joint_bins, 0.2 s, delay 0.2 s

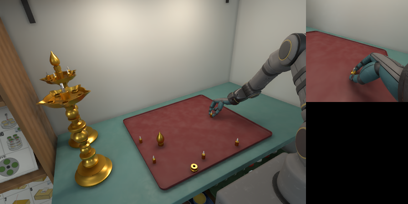R joints 41 51 9 90 67 44 -75, 538 -139 883, 2 57 -82, 100 -4 0, 4, tips 13 27 105, 13 51 106, 6 37 62. Torso joints 588. Base. Camera -24 417 1378, 82 -33 -47, -42 -90 -10

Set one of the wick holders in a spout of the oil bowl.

127 118 126 131 124 131 136 0 127 129 128 128 127 128 128 128 127 128 128 128 128
